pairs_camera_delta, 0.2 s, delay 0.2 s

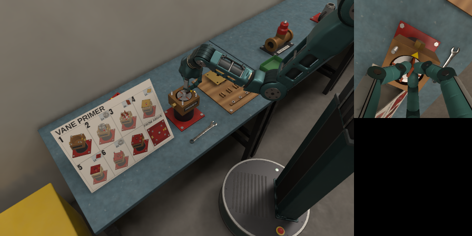R 55 -138 1102, -2 57 82, 58 67 -45, 4, tips 0 -12 153, 7 4 152, -9 5 151. Base. Camera 950, -2 -62 -78

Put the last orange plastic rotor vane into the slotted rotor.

position x=+0 y=+6 z=+7 grip=-4 thumb thumb_x=+0 thumb_y=+12 thumb_z=-6 index index_x=-5 index_y=-9 index_z=-5 middle middle_x=+1 middle_y=-6 middle_z=-1 | base forward=+0 left=+0 turn_left=+0.0
